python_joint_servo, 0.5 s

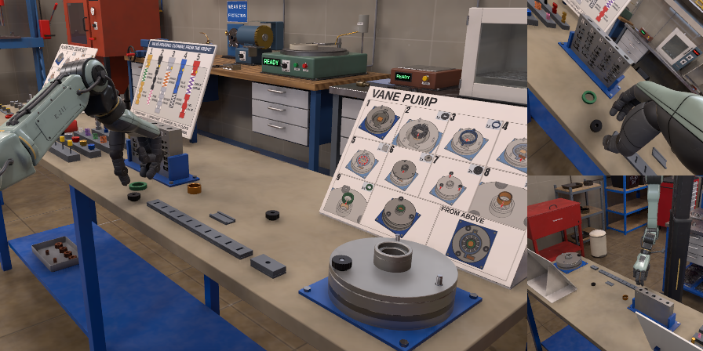R joints -82 0 113 -12 -79 18, 169 479 70, 1 -1 -100, 45 89 0, 43, tips 19 25 148, 31 87 150, 8 87 150, -13 49 80. Torso joints 693. Base. Camera 622 -575 430, -14 94 -31, 99 15 0
arm.servo_j([-1.438, 0.000, 1.978, -0.212, -1.371, 0.307])
arm.gripper.move(0.043)
arm.move_thumb(0.019, 0.025, 0.148)
arm.move_index(0.031, 0.087, 0.150)
arm.move_middle(0.008, 0.087, 0.150)
arm.move_ring(-0.013, 0.049, 0.080)
torso.move(0.693)
base.move(0.000, 0.000, 0.000)

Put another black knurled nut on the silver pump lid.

arm.servo_j([-1.470, 0.010, 1.898, -0.195, -1.294, 0.307])
arm.gripper.move(0.042)
arm.move_thumb(0.020, 0.025, 0.148)
